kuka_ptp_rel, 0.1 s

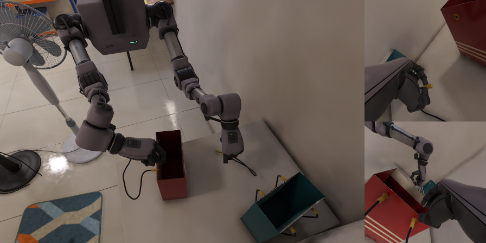R joints 69 -15 46 42 -81 -66, 724 44 1005, 26 30 -92, 12 94 33, 20, tips 15 29 124, 22 64 125, 5 64 125, -11 40 66, -27 38 59. L joints 55 6 60 8 -80 -18, 726 320 907, -1 11 -99, -97 23 3, 0, tips 14 -36 108, 21 -53 110, 5 -45 63, -12 -42 56, -28 -40 52. Torso joints 356. Base. Camera 1053 64 1615, -60 15 -78, 26 97 -2

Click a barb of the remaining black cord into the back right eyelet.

R: PTP_REL {A1 0.05, A2 -0.01, A3 -0.09, A4 0.01, A5 0.05, A6 -0.02}
R: GRIP(19.4)
L: PTP_REL {A1 1.55, A2 -2.11, A3 -2.48, A4 -4.28, A5 1.35, A6 4.50}
